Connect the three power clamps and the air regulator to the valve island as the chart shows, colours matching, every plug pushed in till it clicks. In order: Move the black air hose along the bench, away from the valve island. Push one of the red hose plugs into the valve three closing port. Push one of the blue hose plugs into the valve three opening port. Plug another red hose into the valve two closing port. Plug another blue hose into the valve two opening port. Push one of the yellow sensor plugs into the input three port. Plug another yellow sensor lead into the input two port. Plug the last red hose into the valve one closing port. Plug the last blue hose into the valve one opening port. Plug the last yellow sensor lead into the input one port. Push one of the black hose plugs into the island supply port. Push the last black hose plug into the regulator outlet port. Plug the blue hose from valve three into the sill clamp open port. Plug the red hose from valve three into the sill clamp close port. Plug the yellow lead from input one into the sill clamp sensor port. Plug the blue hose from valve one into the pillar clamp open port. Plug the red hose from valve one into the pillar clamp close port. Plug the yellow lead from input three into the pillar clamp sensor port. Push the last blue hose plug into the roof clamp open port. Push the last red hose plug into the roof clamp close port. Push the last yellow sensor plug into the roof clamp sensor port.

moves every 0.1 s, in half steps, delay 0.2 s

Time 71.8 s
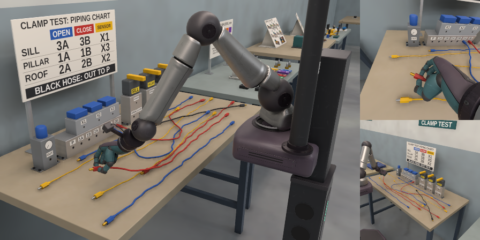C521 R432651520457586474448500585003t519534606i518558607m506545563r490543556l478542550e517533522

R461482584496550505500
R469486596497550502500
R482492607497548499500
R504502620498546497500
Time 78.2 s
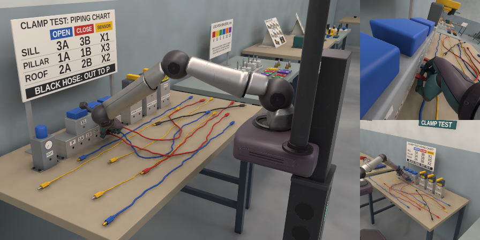C521 R421660613470590533543482589001t516536605i518559608m506545563r490543556l478542551e497568556

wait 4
R492496502t502511495i502488494
R497496502t501500500i500499500
R499498503t500498500i500502500
R503498501500500500500t501496501i500503500
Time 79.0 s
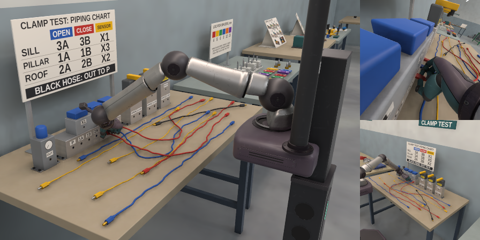C521 R421660613470589534543481588001t516536605i518559608m506545563r490543556l478542551e497569555

Rt500493502i499504499m500499503r500499502l500499501
Rt501493503i500504499m500499506r500500504l501498505
Rt501497501r500499504l500499503
Ri500501500m500500506r500497504l500498505
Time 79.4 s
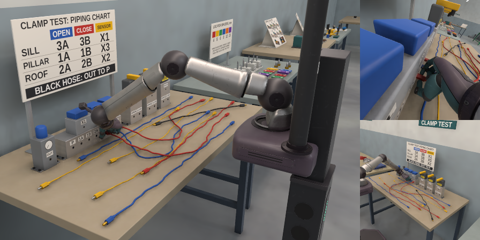C521 R421660613470589534543481588007t516532606i518563608m506545563r490543556l478542551e497568555

Rm500500505r500497504l500499504
Ri500499500m500499505r500499504
Rr500501503
R504500502r500500502l501500501
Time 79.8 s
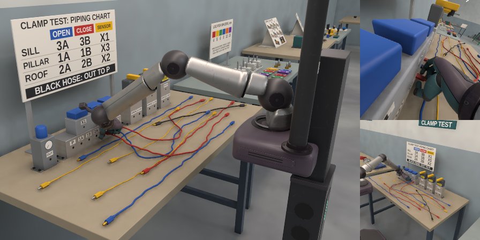C521 R421660613470589534543481588011t517529607i518566608m506544572r490540563l478539558e497568555

Rm500500502r500500502
R504500502t500499500i500501500
R505492497l500500501
R511482491
R525466479m499501502
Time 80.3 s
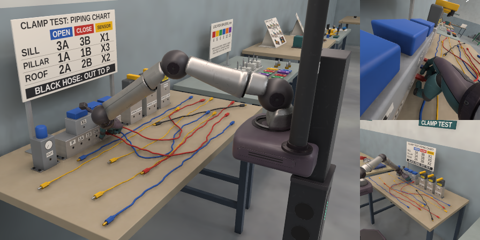C521 R421660613470589534543481588011t517528606i518565608m506543574r490540566l479539559e497568555

R541452467m500501500
R561444449500494500500m500500499
R570446437497488499500e540398457
R553460435496476500500e540408461
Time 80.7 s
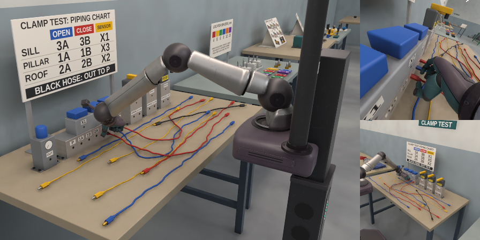C521 R425655609470589534543481588012t517528607i518566608m506544575r490540566l479539560e499561554

R524474441493466499500e535430473
R496488449490458499500e526452490
R482494455488454500500e521464497
R475498457488452500500
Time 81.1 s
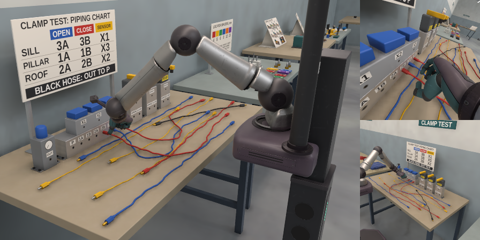C521 R432648599466590527530483594012t517528607i518566608m506543574r490540566l479539560e505546547

R475498459489452501500
R475498459489452501500
R475498459489452501500
R472498458488450500500
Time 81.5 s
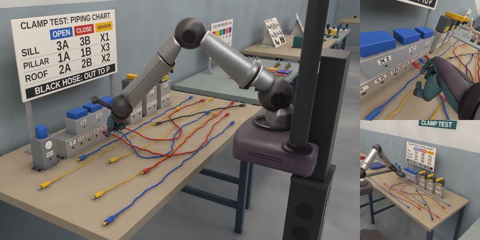C521 R428648591461591512504489599012t517528607i518566608m506543574r490540566l479539560e508541547

R472498458488450500500
R472500458489452501500
R468502456489454501500
R457516453491460500500
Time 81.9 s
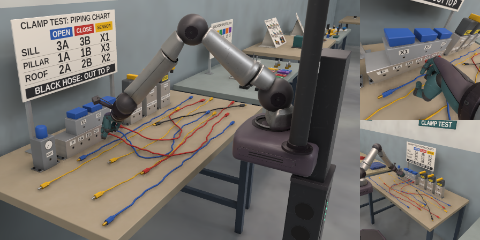C521 R423648584460591497479494598012t517528607i518566608m506543574r490540566l479539560e510538549

R446530453493466499500
R443540456496478500500
R451540466
R464532477
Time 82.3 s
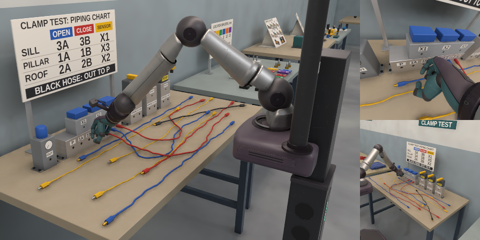C521 R415652575463591482455499589012t517528607i518566608m506543574r490540566l479539560e509540552

R478522485
R489510493
R496504498
hold
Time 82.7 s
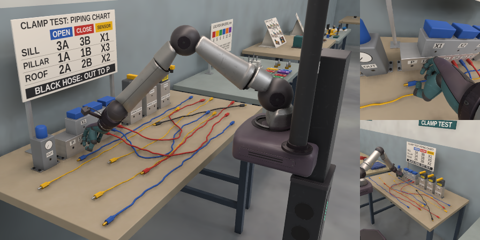C521 R409657571463591480453500588012t517528607i518566608m506543574r490540566l479539560e505547553

hold
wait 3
R499500494
R495504487
R489514476498498501500e489520485
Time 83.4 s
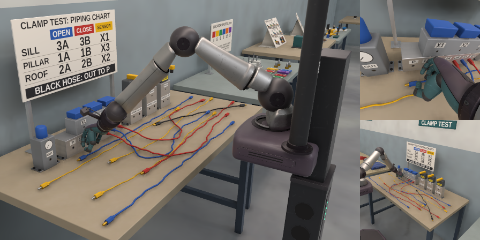C521 R408658571463591480453500588012t517528607i518566608m506543574r490540566l479539560e504548552

R487524473
R489532476
R493534483
R498532492
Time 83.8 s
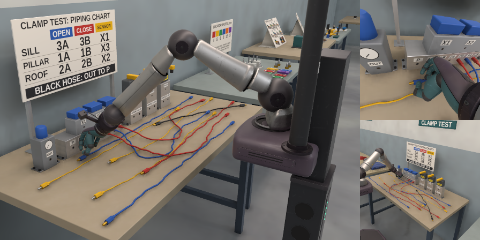C521 R406660567463591479452500588012t517528607i518566608m506543574r490540566l479539560e503550551

R499524494500498500500
R502514496500496500500
R504506500500492500500
R506500503501484502500
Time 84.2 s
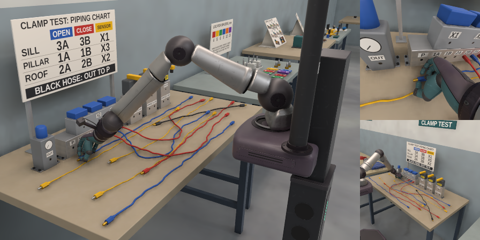C521 R405665565463591479451500587012t517528607i518566608m506543574r490540566l479539560e501555549

R506498506501476502500
R508498507501466502500
R511500507500460500500
R514500508499454498500
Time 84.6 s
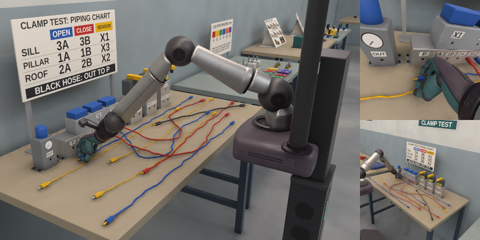C521 R405666566465591476443500582012t517528607i518566608m506543574r490540566l479539560e501555548

R511500507499452498500
R508496507498454501500
R506494506499458503500
R505494504499464503500
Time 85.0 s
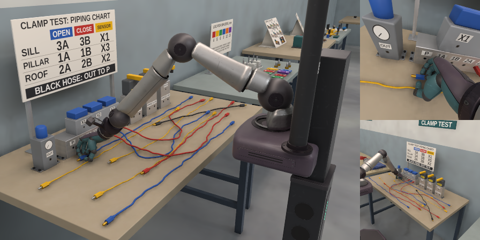C521 R407667566473591468425500566012t517528607i518566608m506543574r490540566l479539560e502554560

R505496504500470500500
R502502503500480500500i499501500
R501506502500486500500
R501510502
